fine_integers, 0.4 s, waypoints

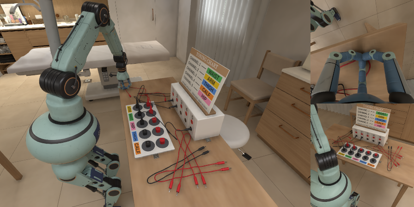R 245 411 0, -1 0 -100, 74 67 -1, 0, tips 0 -7 133, 6 4 134, -7 4 134. Base. Camera 232 -704 612, 18 80 -57, 97 -24 -2
24544,41056,29,-12665,-28705,66,0,0,-684,13323,636,382,13358,-708,438,13356,0,0,0

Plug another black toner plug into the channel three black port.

24530,41237,-166,-12657,-28687,42,2222,0,-1919,13286,1611,903,13238,-1589,912,13240,13,-1,0
